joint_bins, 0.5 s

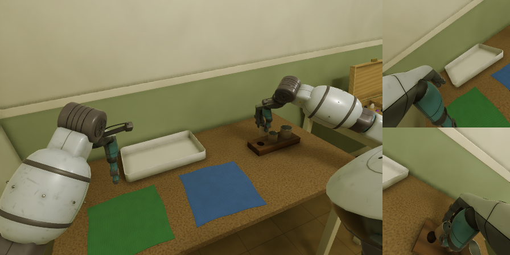R joints 114 52 -61 96 -122 83 -137, 874 -311 136, 0 0 -100, 100 -9 0, 27, tips 21 30 153, 30 79 155, 6 76 154. L joints 102 61 -33 111 66 -97 34, 736 382 233, 0 0 -100, -100 0 0, 119, tips 22 14 152, 30 -130 154, 6 -130 154. Torso joints 263. Base. Camera 104 299 671, 84 -26 -48, -34 -94 -8

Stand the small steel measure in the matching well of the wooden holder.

120 127 125 130 121 120 133 27 129 128 129 128 128 128 128 128 128 128 128 128 128 128 128 128 255 128 128 128 128 128 128 128 128 128 128 128 128 128
